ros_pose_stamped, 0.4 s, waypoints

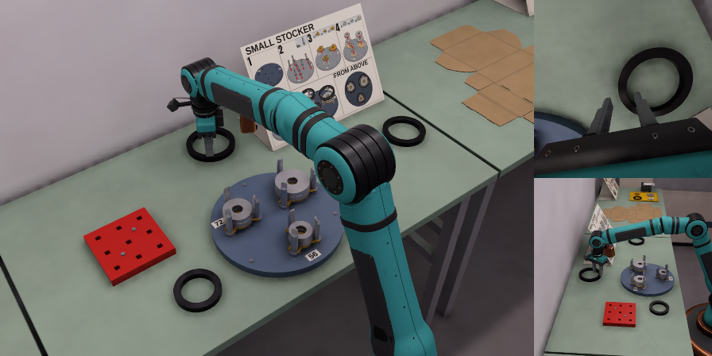R 796 306 852, 0 0 -100, 99 -16 0, 38. Camera -428 429 1899, 70 -16 -69, -24 -97 -2
pose: {position: {x: 0.7958, y: 0.3063, z: 0.8516}, orientation: {x: -0.761, y: -0.649, z: 0.000, w: 0.000}}
gripper: {position: 0.0378}

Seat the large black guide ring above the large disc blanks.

pose: {position: {x: 0.7961, y: 0.3052, z: 0.8146}, orientation: {x: -0.760, y: -0.649, z: 0.001, w: 0.000}}
